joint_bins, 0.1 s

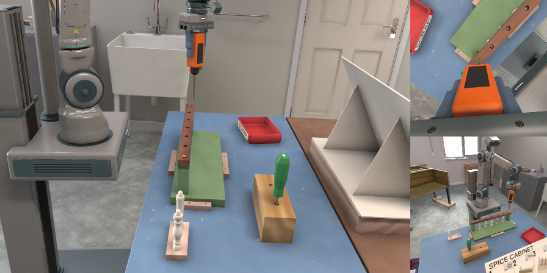R joints -21 -4 -4 112 -1 72 67, 399 105 316, 1 -1 -100, -76 -66 0, 42. Torso joints 479. Base. Camera 310 -1101 563, 10 91 -41, 99 -9 5

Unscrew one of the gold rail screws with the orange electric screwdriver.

126 128 130 128 127 128 130 73 128 128 128 128
